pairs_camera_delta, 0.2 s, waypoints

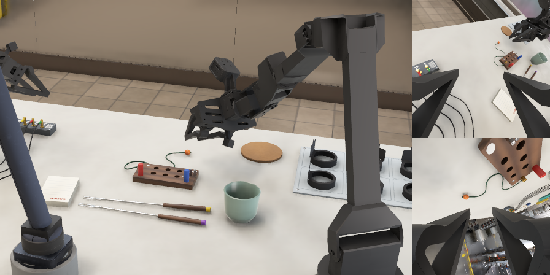R -23 -6 1391, -66 36 66, -72 -4 -69, 33. L -333 -87 1350, 70 49 52, 56 8 -82, 66. Camera 680, 4 -90 -44

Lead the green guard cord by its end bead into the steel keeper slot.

R: position x=-13 y=+8 z=+19 rotation rx=+10.7 ry=-7.5 rz=-11.1 | L: position x=+0 y=+0 z=+0
